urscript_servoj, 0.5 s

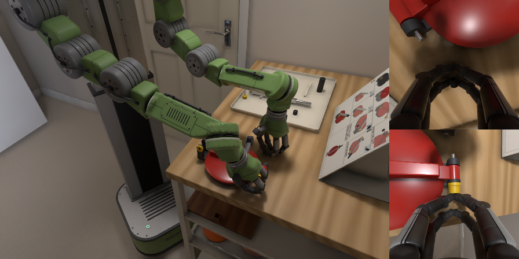R joints -27 38 27 15 43 -77 10, 616 165 31, 10 41 -90, 82 47 31, 0, tips 18 -5 146, 18 4 147, -18 4 146, -18 -6 146. L joints 15 -4 56 45 42 -120 28, 519 313 16, 0 -2 -100, -100 -3 0, 0, tips 18 6 146, 18 -7 146, -18 -15 146, -18 15 146. Torso joints 804. Base. Camera 968 -202 671, -68 35 -64, 51 86 -7
servoj([-0.4701, 0.6719, 0.4775, 0.2684, 0.7431, -1.3495, 0.1726]) # right
rq_move(255) # right
set_thumb([0.018, -0.005, 0.146]) # right
set_index([0.018, 0.004, 0.147]) # right
set_middle([-0.018, 0.004, 0.146]) # right
set_ring([-0.018, -0.006, 0.146]) # right
servoj([0.2670, -0.0665, 0.9718, 0.7923, 0.7315, -2.0929, 0.4831]) # left
rq_move(255) # left
set_thumb([0.018, 0.006, 0.146]) # left
set_index([0.018, -0.007, 0.146]) # left
set_middle([-0.018, -0.015, 0.146]) # left
set_ring([-0.018, 0.015, 0.146]) # left
set_torso([0.804])
set_base([0.000, 0.000, 0.0000])

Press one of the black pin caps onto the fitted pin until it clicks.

set_thumb([0.018, 0.014, 0.135]) # right
set_index([0.018, -0.024, 0.129]) # right
set_middle([-0.018, -0.024, 0.129]) # right
set_ring([-0.018, 0.021, 0.129]) # right
rq_move(193) # left
set_thumb([0.018, 0.023, 0.147]) # left
set_index([0.018, -0.023, 0.147]) # left
set_middle([-0.018, -0.024, 0.146]) # left
set_ring([-0.018, 0.023, 0.146]) # left
set_base([0.000, 0.000, -0.0001])
